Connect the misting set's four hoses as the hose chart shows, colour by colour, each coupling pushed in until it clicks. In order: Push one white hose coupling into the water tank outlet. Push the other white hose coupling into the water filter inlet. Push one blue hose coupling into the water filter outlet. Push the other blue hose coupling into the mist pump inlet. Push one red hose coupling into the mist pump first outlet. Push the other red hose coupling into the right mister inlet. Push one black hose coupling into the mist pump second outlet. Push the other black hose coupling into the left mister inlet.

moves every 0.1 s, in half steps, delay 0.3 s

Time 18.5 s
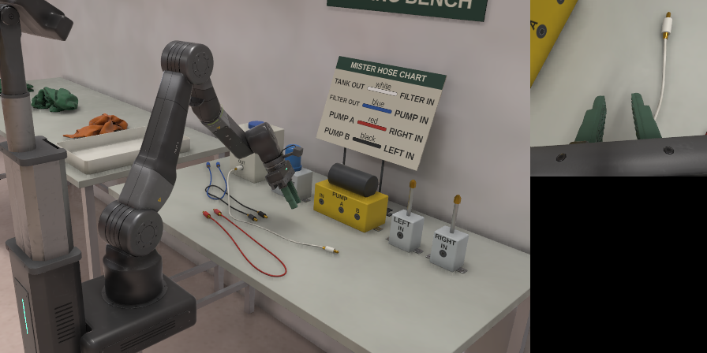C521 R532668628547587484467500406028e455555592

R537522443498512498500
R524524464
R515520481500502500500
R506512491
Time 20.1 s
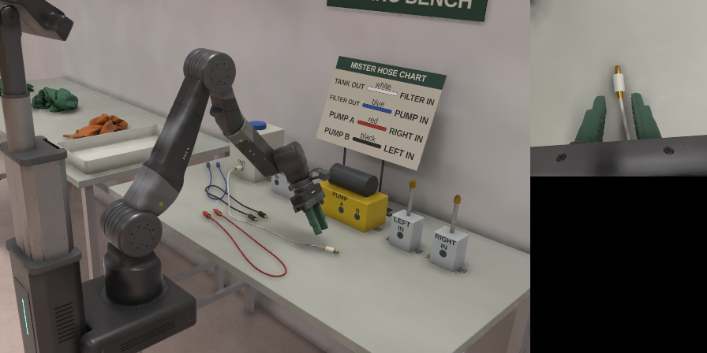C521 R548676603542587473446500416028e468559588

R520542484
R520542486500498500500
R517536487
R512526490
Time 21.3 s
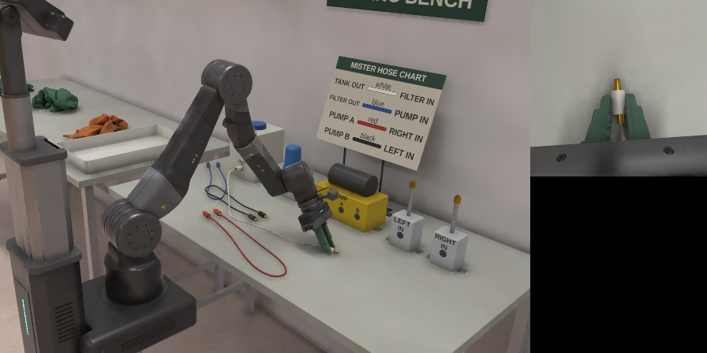C521 R554689598542587474448500415014e478566590

R493484503
R488466508
R482452516500496498500
R475446529500492500500
R462446551500482500500
R453450571500470500500
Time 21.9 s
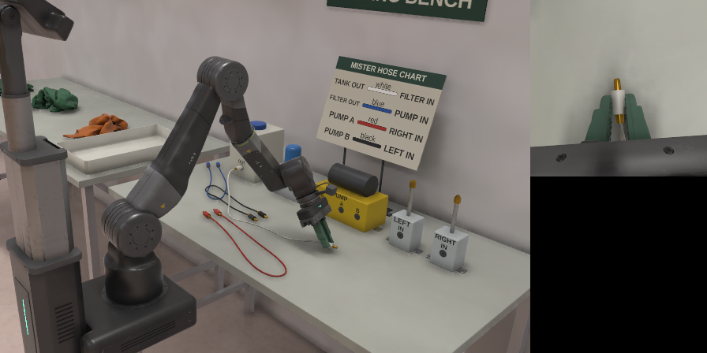C521 R553685599543587474448500415014e476564589

R447462582500464500500
R446474586500462500500
R445482588500462500500
R445486588500462500500
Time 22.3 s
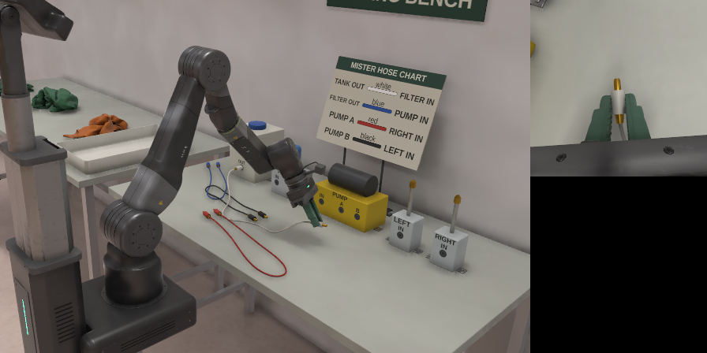C521 R544673612547586482463500407014e465558588

R443490588502462500500
R443494588502462500500
R443498588500462500500
R443500590500462500500
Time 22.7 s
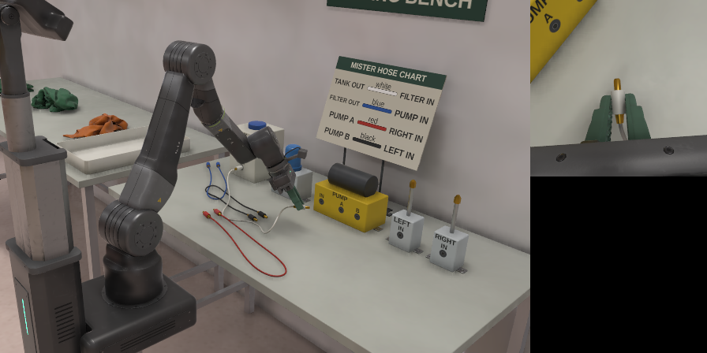C521 R533669632551586495491500400014e455555591

R443502590502462500500
R441502587502462500500
R441506587500462500500
R443510590500462500500
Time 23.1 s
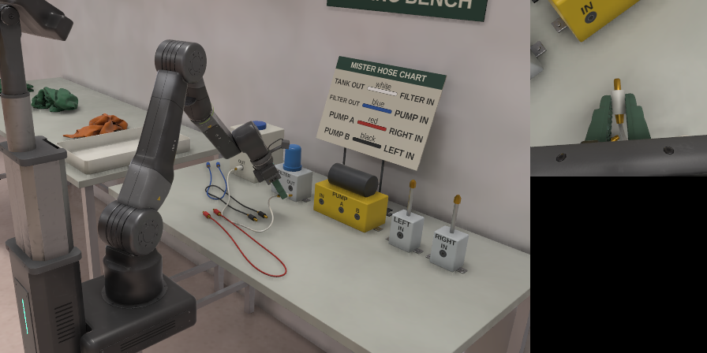C521 R520669652550586510520500402014e449555595

R445518590502462500500
R452524588502464500500
R478532589500466500500
R505534587500470500500
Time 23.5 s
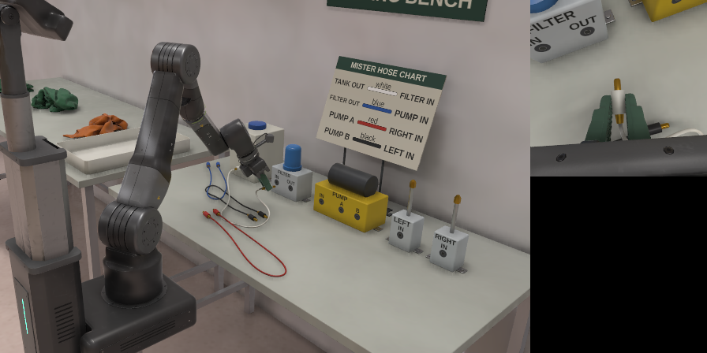C521 R508671672545586524548499412014e445558602

R524524565502482500500
R530510542502494500500
R526500522
R518498512
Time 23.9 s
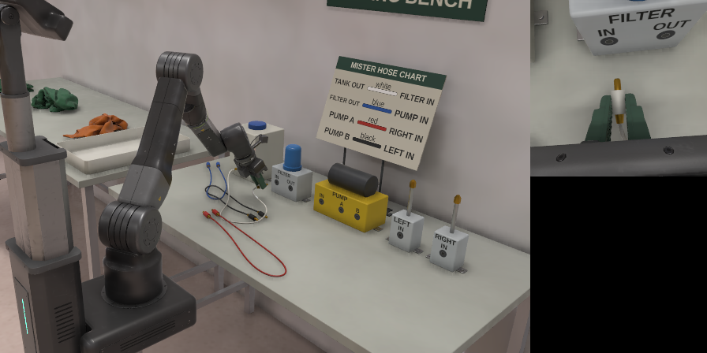C521 R505679692538586534567499426014e446565613

R507498504
hold
hold
hold
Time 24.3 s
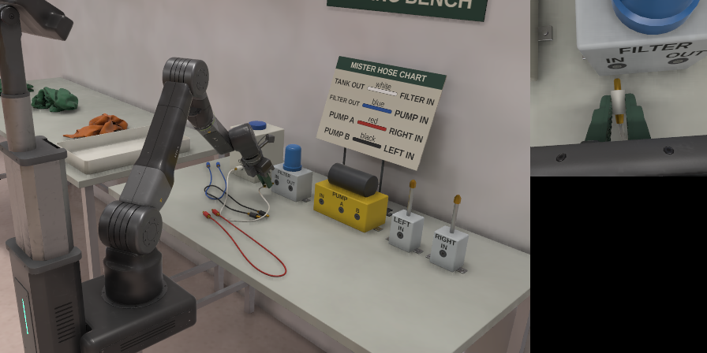C521 R510679697538586534568500426014e449570618

hold
R501498496
hold
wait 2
R506498501
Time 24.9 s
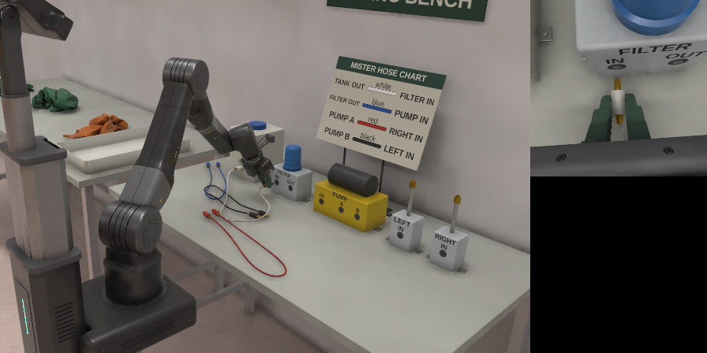C521 R510679697538586534568500426014e449570618

R511498507
R513498507
R511498507
R509498506
R510498508
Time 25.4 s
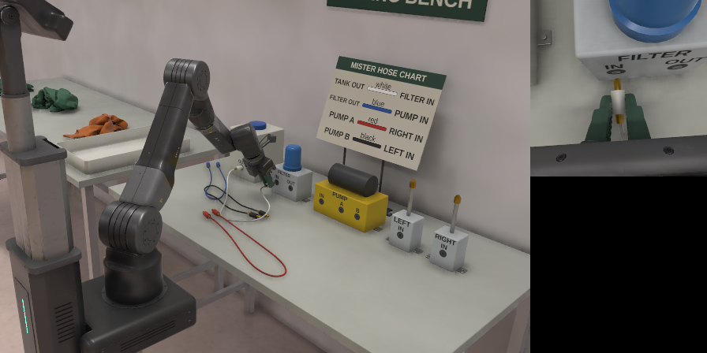C521 R511679698538586534568500426014e450570618

R512498509
R514498509
R517498514502500498500
R517498514
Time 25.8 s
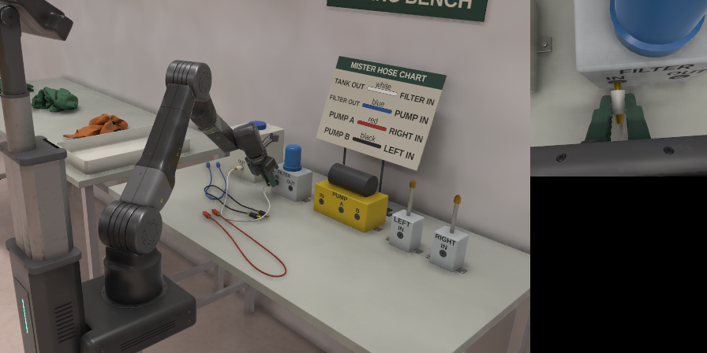C521 R513679700537586534568500426014e451572620

R521498517505500497500
R523500517505500495500
R521500517
R519500515505500495500
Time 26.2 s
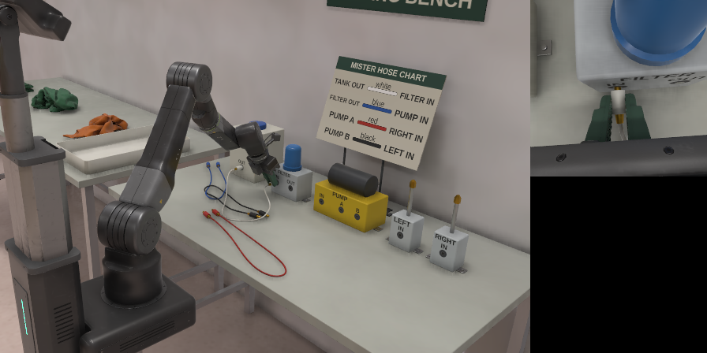C521 R514679701537587534568500426014e452573621

hold
R517498514
R512498509
R506498501503500497500
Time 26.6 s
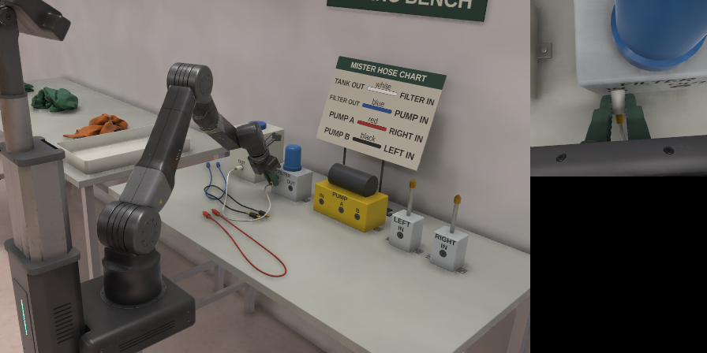C521 R515679701537587534568500427014e453574621

R501498496502500498500
R497498493
R497498493
hold
